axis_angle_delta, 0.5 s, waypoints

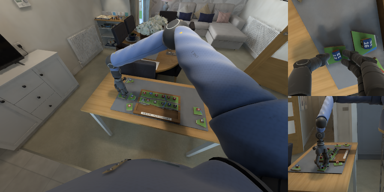R 757 202 46, 0 0 -100, -65 -76 0, 34, tips 0 -29 177, 15 28 178, -15 27 178. Base. Camera 135 -3 762, 63 -1 -77, -2 -100 0

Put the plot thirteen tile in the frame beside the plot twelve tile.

position: -0.1 0.0 -0.1; gripper: 2.3; thumb: 0.0 0.6 0.0; index: 0.0 -0.5 0.0; middle: 0.0 -0.5 0.0
base: 0.0 0.0 0.0
